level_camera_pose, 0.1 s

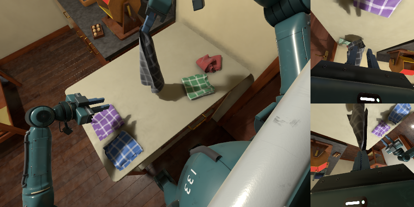R -52 283 386, -48 87 7, -12 1 -99, 2. L -256 505 253, 55 67 50, -65 -3 76, 29. Base. Camera 1505, -8 90 43, 100 9 0
R487571347452587507488501401002 L436626313555567550435497576029 B500500500

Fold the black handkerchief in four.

R487570347452587511477499403000 L437626314555566551433498575029
